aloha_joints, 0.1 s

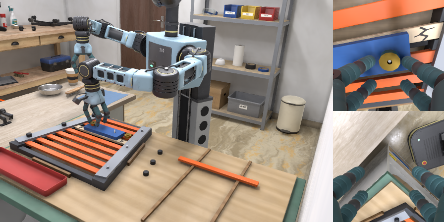R joints 112 64 -93 118 -74 100 75, 400 -241 198, 0 0 -100, -94 34 0, 60, tips 19 -38 131, 19 38 131, -19 37 131, -19 -38 131. L joints 84 31 -84 90 -90 95 -17, 481 101 77, -9 -2 -100, 23 -97 0, 33, tips 18 24 131, 19 -25 131, -19 -24 131, -19 25 131. Torso joints 657. Base. Camera 903 1178 587, -54 -75 -38, -82 57 4
[1.466, 0.536, -1.460, 1.577, -1.574, 1.657, -0.295, 0.29, 0.018, 0.024, 0.131, 0.019, -0.025, 0.131, -0.019, -0.024, 0.131, -0.019, 0.025, 0.131, 1.951, 1.121, -1.619, 2.066, -1.286, 1.745, 1.314, 0.54, 0.019, -0.038, 0.131, 0.019, 0.038, 0.131, -0.019, 0.037, 0.131, -0.019, -0.038, 0.131, 0.657, 0.000, 0.000, 0.000]

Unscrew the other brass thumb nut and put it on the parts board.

[1.486, 0.533, -1.486, 1.578, -1.593, 1.690, -0.953, 0.29, 0.018, 0.025, 0.131, 0.019, -0.024, 0.131, -0.019, -0.025, 0.131, -0.019, 0.025, 0.131, 1.950, 1.121, -1.620, 2.068, -1.287, 1.744, 1.314, 0.54, 0.019, -0.038, 0.131, 0.019, 0.038, 0.132, -0.019, 0.038, 0.131, -0.019, -0.038, 0.131, 0.658, 0.000, 0.000, 0.000]
